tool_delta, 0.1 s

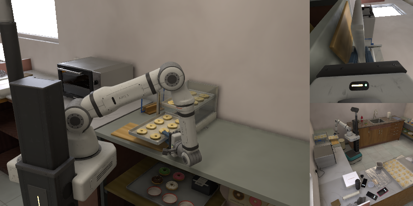R 59 643 1254, -49 0 87, -2 -100 -1, 19. Base. Camera 719, 1 35 94, 100 -2 0

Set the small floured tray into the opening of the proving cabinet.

R480500506498504499481 B500500500
